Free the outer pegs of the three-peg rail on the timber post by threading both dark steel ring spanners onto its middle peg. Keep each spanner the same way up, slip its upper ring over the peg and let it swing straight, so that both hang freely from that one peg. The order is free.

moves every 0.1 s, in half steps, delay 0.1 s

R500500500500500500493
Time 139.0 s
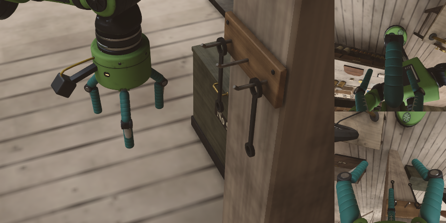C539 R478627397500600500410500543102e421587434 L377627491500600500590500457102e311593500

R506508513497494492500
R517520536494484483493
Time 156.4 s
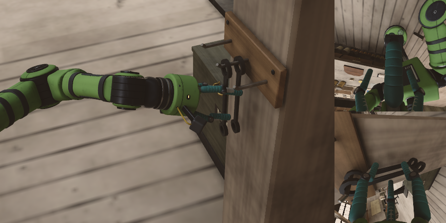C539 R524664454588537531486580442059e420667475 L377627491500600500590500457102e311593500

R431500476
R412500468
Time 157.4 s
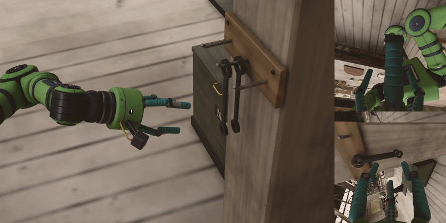C539 R496664445588537531486580442059e407669479 L377627491500600500590500457102e311593500

hold
hold
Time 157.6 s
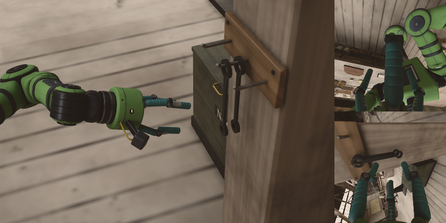C539 R497664445588537531486580442059e407669479 L377627491500600500590500457102e311593500

hold
hold
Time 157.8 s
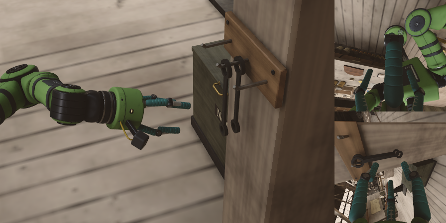C539 R496664445587537531486580442059e407669479 L377627491500600500590500457102e311593500

hold
hold
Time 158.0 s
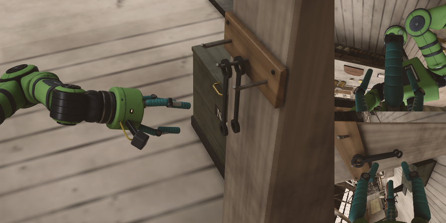C539 R496664445587537531486580442059e407669479 L377627491500600500590500457102e311593500

hold
hold
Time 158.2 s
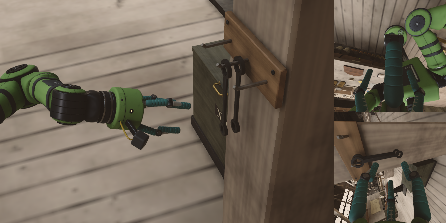C539 R497664445587537531486580442059e407669479 L377627491500600500590500457102e311593500

done
